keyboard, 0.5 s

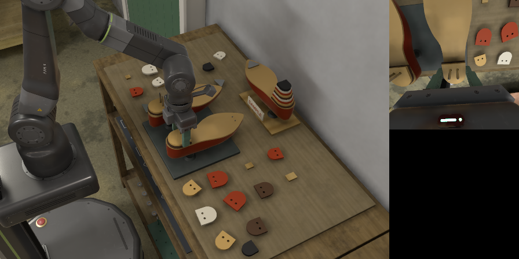R -37 926 784, 0 100 0, 45 0 -89, 55. Base. Camera 1919, 0 76 66, 100 0 0

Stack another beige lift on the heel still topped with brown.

> f4 z11
